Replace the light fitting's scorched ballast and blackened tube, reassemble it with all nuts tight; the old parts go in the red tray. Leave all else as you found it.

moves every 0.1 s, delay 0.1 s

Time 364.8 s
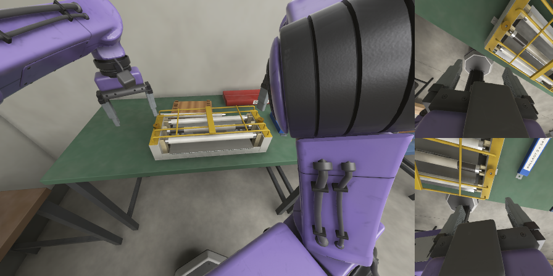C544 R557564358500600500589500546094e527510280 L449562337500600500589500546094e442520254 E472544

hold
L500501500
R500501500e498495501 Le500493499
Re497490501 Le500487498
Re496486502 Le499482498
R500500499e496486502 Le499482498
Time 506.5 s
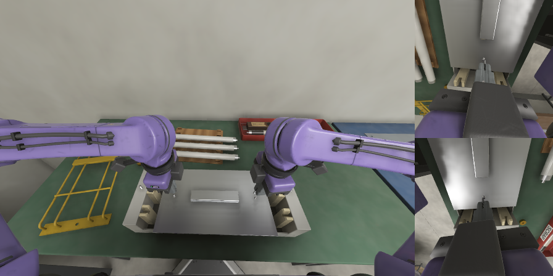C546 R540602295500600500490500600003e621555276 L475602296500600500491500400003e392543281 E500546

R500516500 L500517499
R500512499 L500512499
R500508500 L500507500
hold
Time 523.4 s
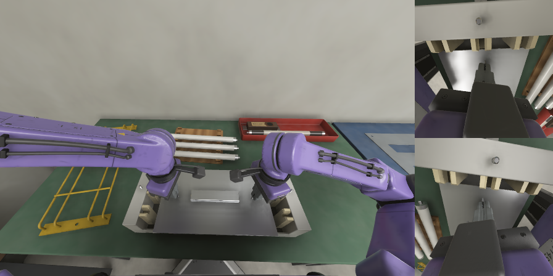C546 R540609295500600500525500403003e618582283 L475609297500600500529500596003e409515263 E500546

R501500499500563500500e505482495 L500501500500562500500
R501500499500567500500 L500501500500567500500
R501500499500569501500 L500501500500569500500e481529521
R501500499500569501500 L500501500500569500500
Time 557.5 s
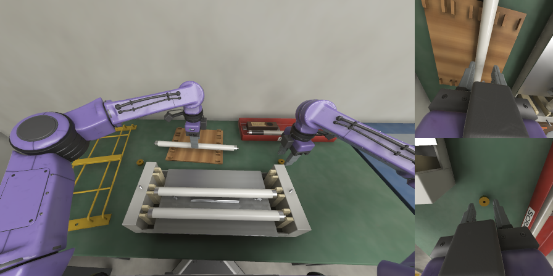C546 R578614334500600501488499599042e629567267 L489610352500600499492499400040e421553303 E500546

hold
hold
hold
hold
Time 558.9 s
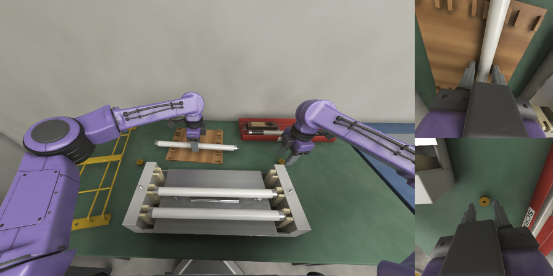C546 R578614334500600501488499599042e628567267 L489619354499600500492500400040e422557304 E500546

L500500500500500500460
Le499505501
hold
hold
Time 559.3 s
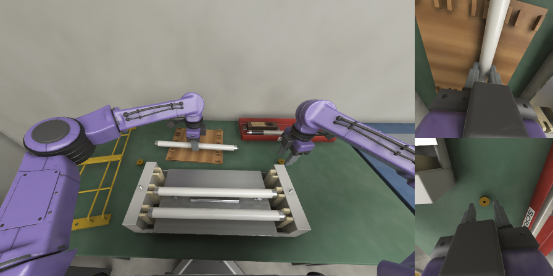C546 R578614334500600501488499599042e628567267 L489619354500600500492500400025e422558305 E500546

hold
hold
L500494500
L500485499
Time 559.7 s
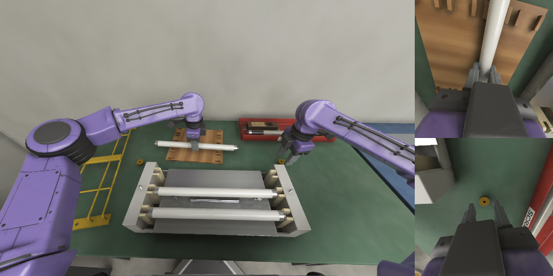C546 R578614334500600501488499599042e628567267 L489619354499600500492500400025e421559305 E500546

L502470495
L505459488
L511454475
L517457462500499500500e499472489
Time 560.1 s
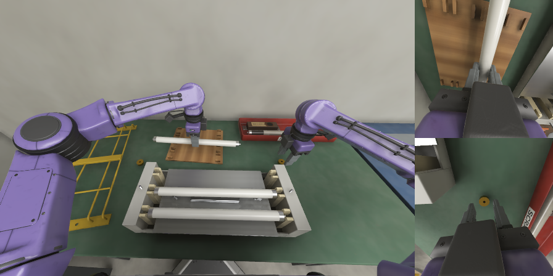C546 R578614334500600500488500599042e629567267 L490609352500600500492500400025e422554303 E500546

L522466451500498500500e499474489
L524476444e501477490
L526484440499498500500e504478490
L526488439499498500500e507479490
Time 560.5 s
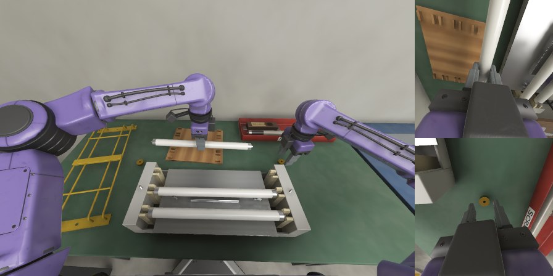C546 R578614334500600500488500599042e629567267 L498597333500600501494501400025e422542299 E500546

L526491441499497500500e510480491
L523493447e511482492
L517498461e509488495
L510502476e506494498
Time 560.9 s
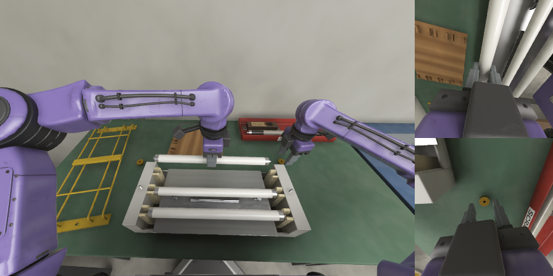C546 R578614334500600501488499599042e628567267 L506595316499600501497501400025e424537296 E500546

L505503488e504498500
L503503494500499500500e502499500
hold
hold
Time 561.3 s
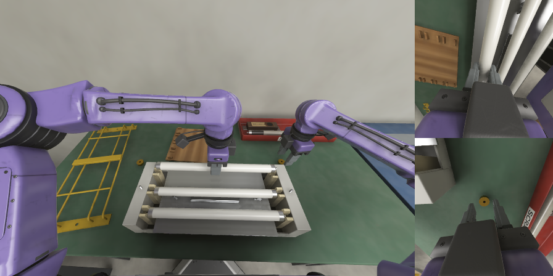C546 R578614334500600500488500599042e629567267 L508596311499600500498500400025e426535295 E500546

hold
hold
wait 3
L499505500
L499511500
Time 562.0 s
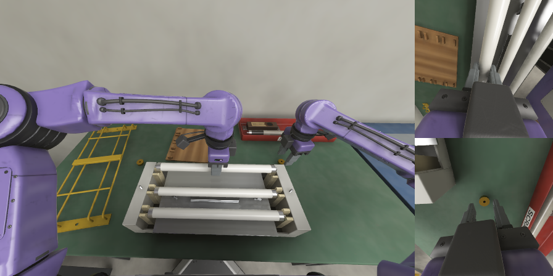C546 R578614334500600501488499599042e628567267 L508596311499600500498500400025e426535296 E500546

L498516500
L499517500500501499500
L499516500
L500515500
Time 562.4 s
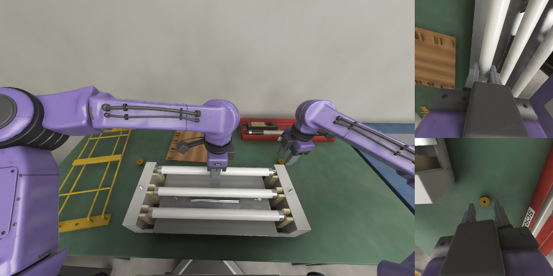C546 R578614334500600501488499599042e628567267 L508601311500600500497500400025e426537297 E500546

L500517500e500510506
L500519500
L499519501
L499518501
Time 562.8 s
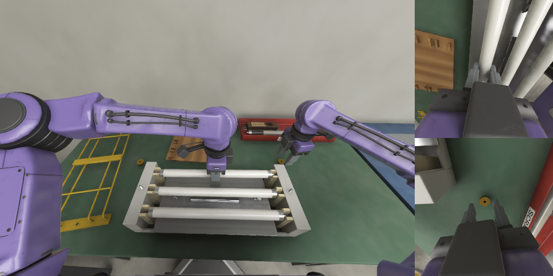C546 R578614334500600501488499599042e629567268 L508606311501600501497501400025e425540299 E500546

L500514500
hold
hold
hold
L499508500
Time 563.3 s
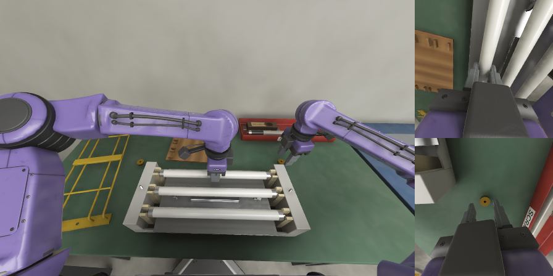C546 R578614334500600501488499599042e629567268 L508607311500600501497501400025e426540299 E500546

L499505500
L499501500
L499499500
L500498500
hold
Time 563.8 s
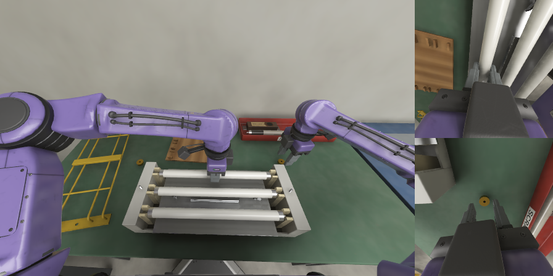C546 R578614334500600501488499599042e628567267 L507606311500600500497500400025e425540298 E500546

hold
hold
L500498500500500500515
hold
hold
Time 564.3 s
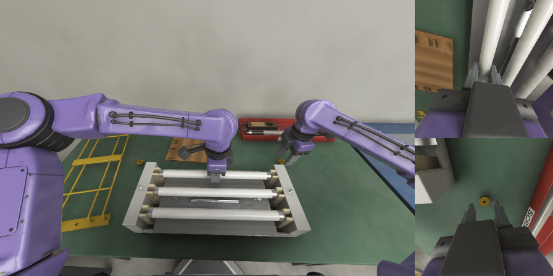C546 R578614334500600501488499599042e628567267 L508606311500600500497500400039e426540298 E500546

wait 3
L499500500
L499494500
L498487500
L490477502e490493493
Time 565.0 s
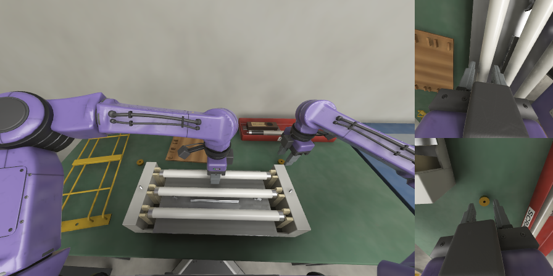C546 R578614334500600501488499599042e628567267 L507605311500600500497500400040e425539298 E500546

L479471504500499500510e480492489
L462474507500498500500e465495485
L449482509500497500500e454501482
L439492511500497500500e448508480
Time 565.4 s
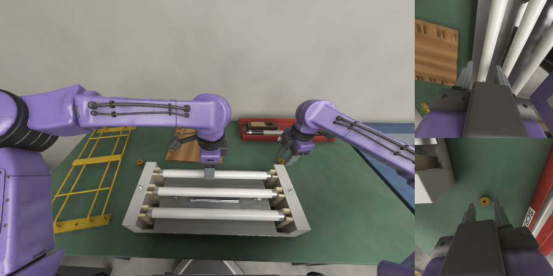C546 R578614334500600501488499599042e628567267 L501597312500600500498500400050e419537295 E500546

L436498512500497500500e447513478
L435502512500497501500e449516476
L435503512499497501500
L435504512499497501500
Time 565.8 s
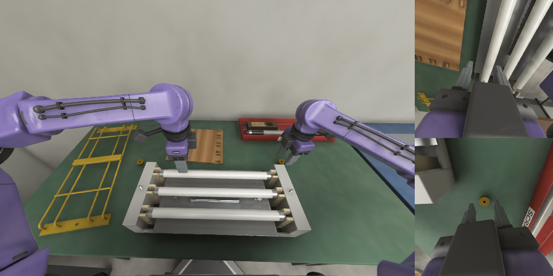C546 R578614334500600501488499599042e629567267 L480595316501600501502501400050e401540287 E500546

L435504512
L435505512500498501500e463523470
L435505512500497501500e466525470
L435505512500497501500e470525470
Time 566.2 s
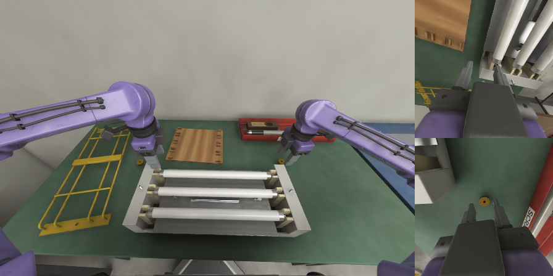C546 R578614334500600501488499599042e629567267 L455596321501600500505500400050e383550274 E500546

L435504512500497501500e475523471
L435504512500497501500
L435504512500497501500
L435505512500497501500
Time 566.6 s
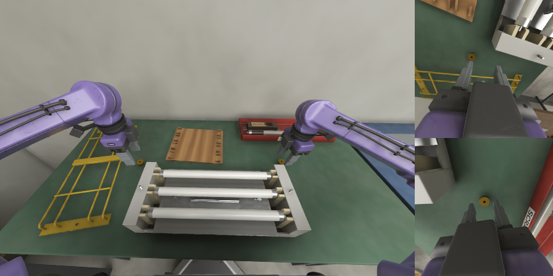C546 R578614334500600501488499599042e629567267 L436597325501600500508500400050e376556266 E500546

L435505513500497501500
L435507513500497501500
L436510512500497501500
L443517510500497501500
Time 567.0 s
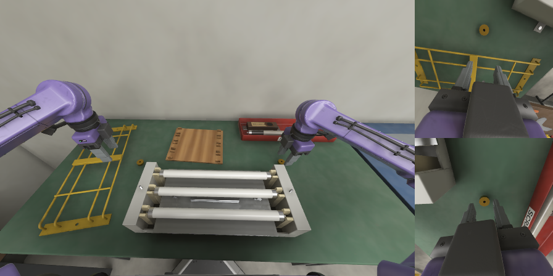C546 R578614334500600501488499599042e629567267 L413599329501600500512500401050e372562258 E500546

L452522509
L468522506
L483518503
L494511501
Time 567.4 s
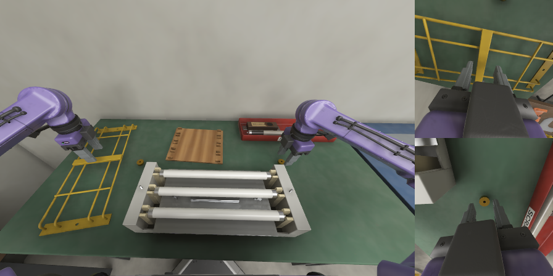C546 R578614334500600501488499599042e629567267 L395606332500600500514500401050e370567253 E500546

L498507500
hold
hold
hold
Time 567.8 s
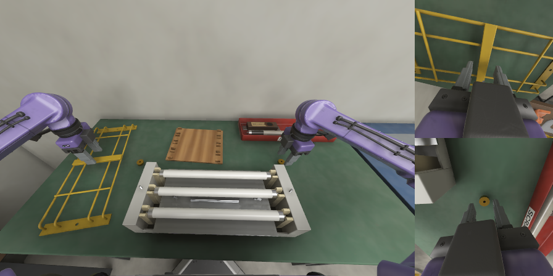C546 R578614334500600501488499599042e629567267 L394609332500600500515500401050e370567253 E500546

hold
hold
L500506500500499500500
L499513500
L499524500
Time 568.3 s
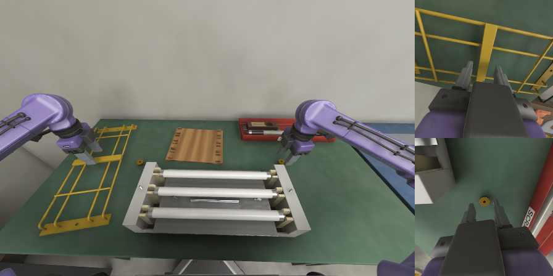C546 R578614334500600501488499599042e628567267 L394610332500600500515501401050e370567253 E500546

L499530500500499500500
L499529500
L500521500
L500512500
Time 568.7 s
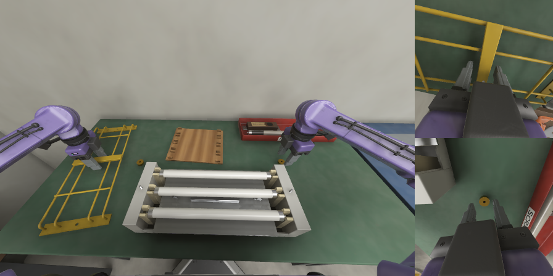C546 R578614334500600501488499599042e629567267 L394620333500600500516500401050e369569252 E500546

hold
hold
hold
L500500500500500500460
L500500500500500500460
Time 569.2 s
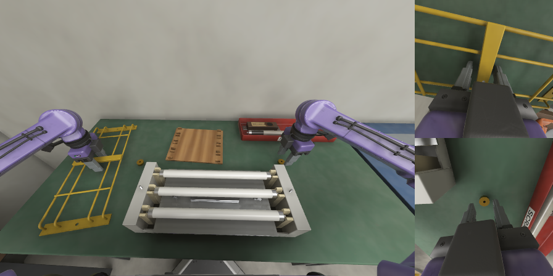C546 R578614334500600501488499599042e629567267 L394621333500600500516500401050e369570252 E500546

L500500500500500500460
L500499499500500500490
L500499500500500500490
L500499500500500500490
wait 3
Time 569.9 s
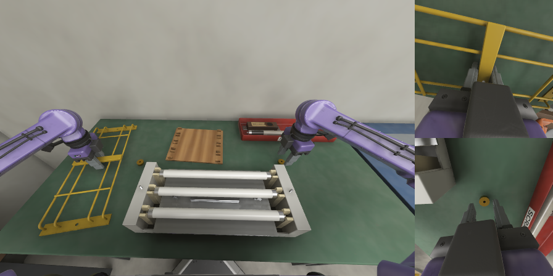C546 R578614334500600501488499599042e629567267 L394621333500600500516500401028e369570252 E500546

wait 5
R502497495 L500493500
R504492489 L500485499
R507484479 L503470499500499500500
R511477468 L507456497500498500500
R515470459 L515445495501495500500
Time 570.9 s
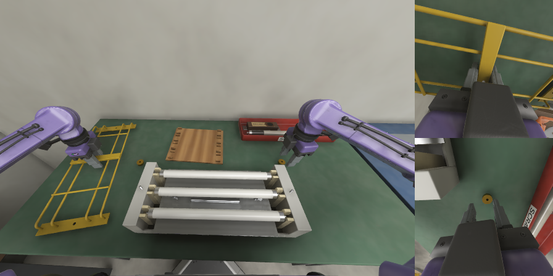C546 R579612331500600501488499599042e630567264 L394617332500600500516500401028e370569252 E500546

R517466453 L523441493501493500500e504487509
R517463451 L535447489501489500500
R517463451 L545457486500486500500
R517465454 L554470483500482500500
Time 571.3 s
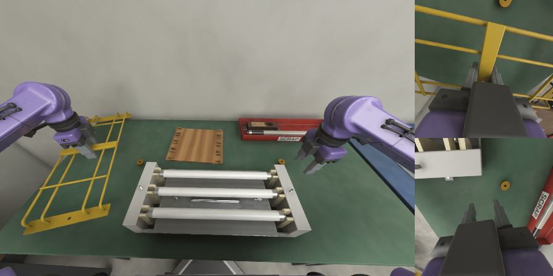C546 R584600316500600501488499599042e634568252 L401599330500600500525500403028e370564255 E500546

R515469459 L560480482500481500500
R512477468 L563489480500480500500
R508484478 L564494480500480500500
R504492488 L563497480500479500500
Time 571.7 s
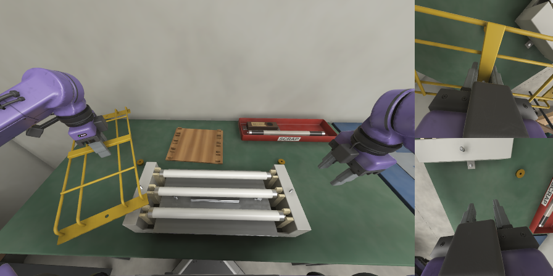C546 R589589301500600501488499599042e636572241 L423591323499600500550501414028e374556260 E500546

L563498480500479499500e516477519
L563499479500479499500e519476521
L564499479500480499500
L564498479500480499500
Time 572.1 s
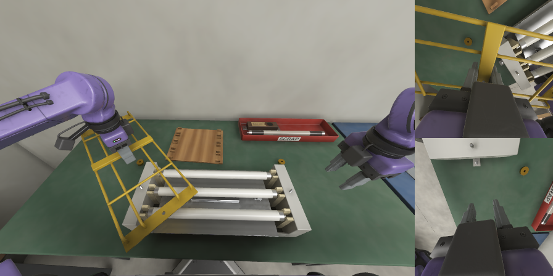C546 R590587298500600501488499599042e636572240 L442591317499600500569501428028e378549265 E500546

L564498479500480499500
L564498479500479499500e537467523
L564498479500479499500e542468522
L564499479500479499500e546469520
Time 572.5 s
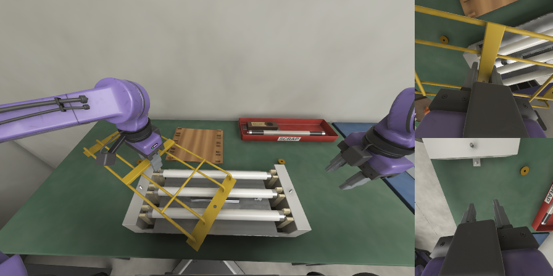C546 R590587299500600500488500599042e636572240 L463591311499600500585501448028e389537272 E500546

L564499479500479499500e550469516
L564498479500479499500e554469513
L563498479500480499500e556472509
L559498480500481499500e555476506
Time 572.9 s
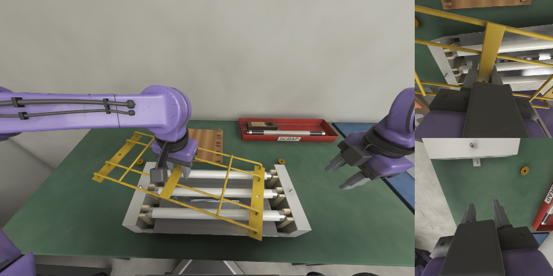C546 R590587298500600500488500599042e636572240 L485591304499600500596501473028e406526278 E500546

L553499483500483499500
L540498487500487499500
L526499492500492499500
L514498495500496499500
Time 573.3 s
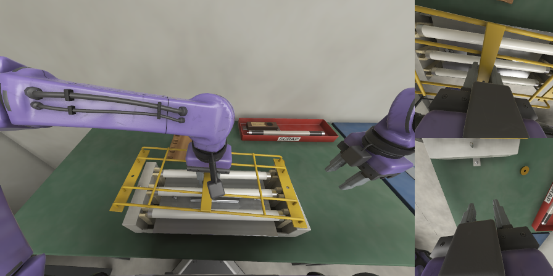C546 R590588298500600500488500599042e635572240 L504591298499600500600501494028e424519280 E500546

L507498498500498499500
L503498499
hold
hold
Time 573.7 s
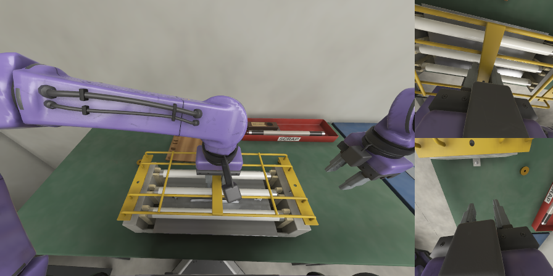C546 R590588298500600500488500599042e636572240 L508591296500600500600500498028e427518279 E500546

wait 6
L500499499
hold
hold
hold
L499501498
L498505497
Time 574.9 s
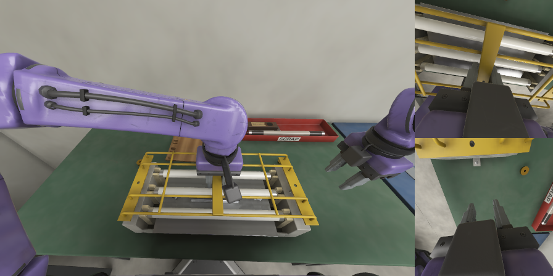C546 R590588298500600500488500599042e636573240 L508591296500600500600500498028e427518279 E500546

L498509497
L498512498e500505506
L499512500
L500511500
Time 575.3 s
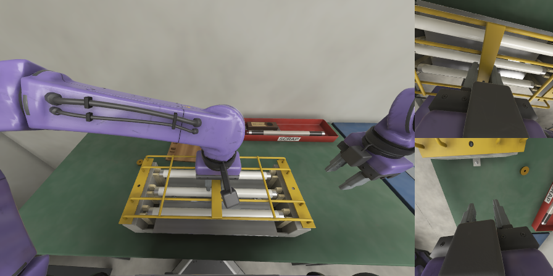C546 R590588299500600501488499599042e636573240 L507595296500600500600500498028e427518280 E500546

L500510500
L500508499
L499504499
hold
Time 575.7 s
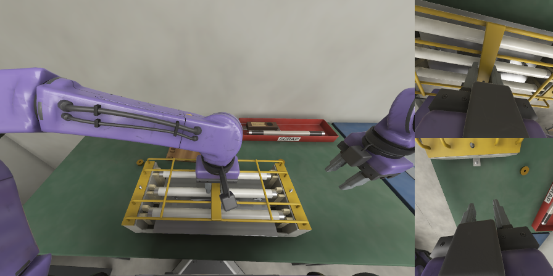C546 R590588298500600500488500599042e636572240 L507599296501600500600499498028e428520282 E500546

hold
R499503504 L500501500501500501522
R497507510
R493515521
R489523531 L500499500
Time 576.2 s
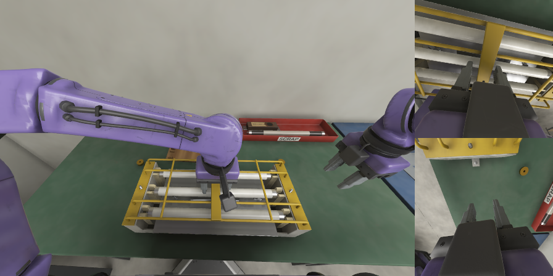C546 R590588300500600500488500599042e636572241 L507599296500600500600500498050e428520282 E500546

R486530540 L499494500
R484535546500500500500 L499487500
R483537549e492492537 L499473500
R482537549e489497541 L497461502500501500500
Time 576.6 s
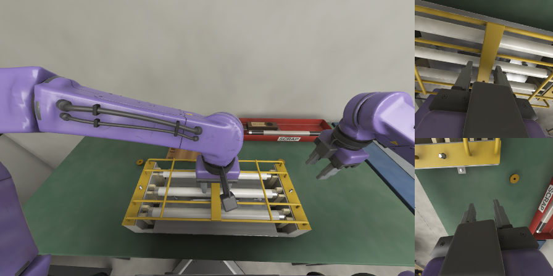C546 R585599314500600499488501599042e634567253 L507596296500600500600500498050e427518280 E500546

R483535546 L485456508500504500500
R485531541 L471459515499507500492e471502491
R489522530 L456471522499511500500e460511495
R492514520 L447485526500513500500e455518498
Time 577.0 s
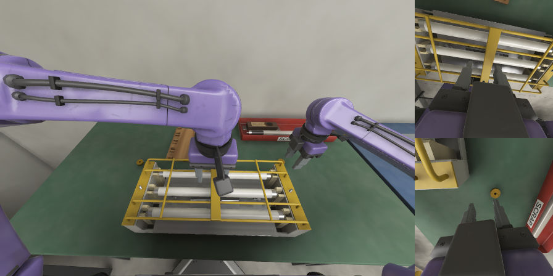C546 R579610328500600499488501599042e630567263 L503583298500600501600500494042e422517277 E500546

R496507511 L443499528500514501500e453523499
R498504506 L442506529500514501500e455526499
L442510529500514501500e457529498
L441511529500514501500e459531496
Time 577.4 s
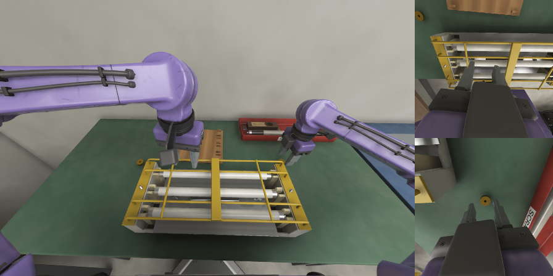C546 R578614334500600500488500599042e628568268 L482580309501600500597500476042e402527276 E500546

L441512529500514501500
L441512529500514501500
L442514529500514501500
L443516529500514501500e473531492
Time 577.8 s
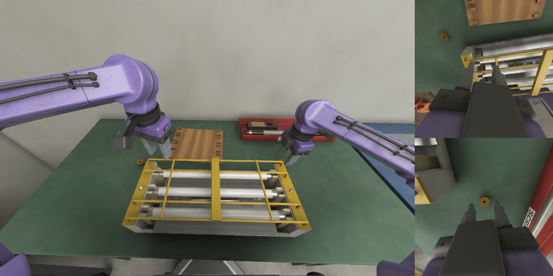C546 R578614334500600500488500599042e629568267 L464584317501600500593499462042e392535274 E500546

L445522528500514501500e475532493
L447529526500513501500e478533494
L454539523500511501500e481532495
L461547519500509501500e484532496
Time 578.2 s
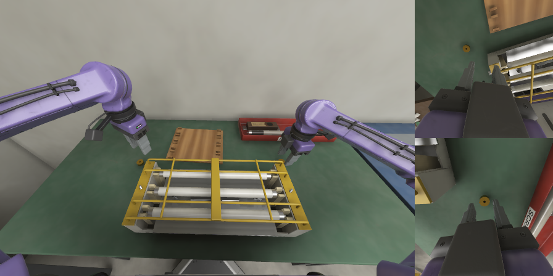C546 R578614334500600500488500599042e629568267 L445590327501600500585499447042e383546271 E500546

L473551513500507501500
R500500500 L482550509
L491539504501503501500
L496526502
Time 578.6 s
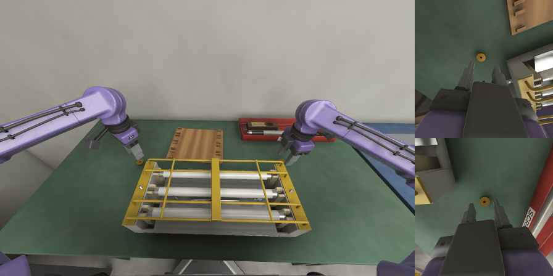C546 R578614334500600500488500599042e629568267 L434607333500600499580499440042e379556270 E500546

L499514500
L500507500
L500503500
hold
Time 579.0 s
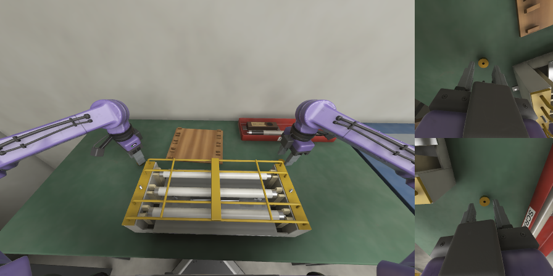C546 R578614334500600500488500599042e628568268 L433614333500600500579500439042e378558270 E500546

hold
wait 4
R499503500 L500504500
R499508501 L500508501
R499514501 L500515501
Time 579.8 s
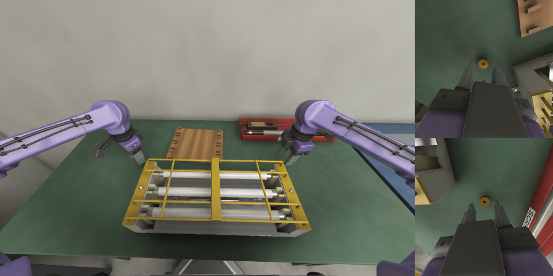C546 R577615334500600500488500599042e628568268 L433615333500600500579500439042e378559270 E500546

R500518501 L500519501500499500500
R500517500 L500518501
R500513500 L500514500
R500507500
